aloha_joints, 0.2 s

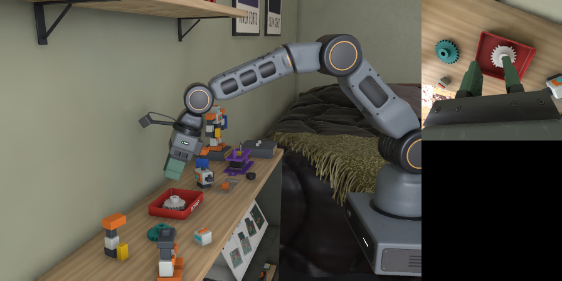R joints -11 35 77 1 47 -3, 650 118 107, 35 9 -93, 23 -97 0, 36. Torso joints 428. Camera 460 1000 414, 10 -96 -25, -99 -10 -2
[-0.193, 0.610, 1.345, 0.023, 0.820, -0.050, 0.38, 0.428]

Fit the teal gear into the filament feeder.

[-0.278, 0.610, 1.295, 0.008, 0.869, -0.009, 0.38, 0.427]
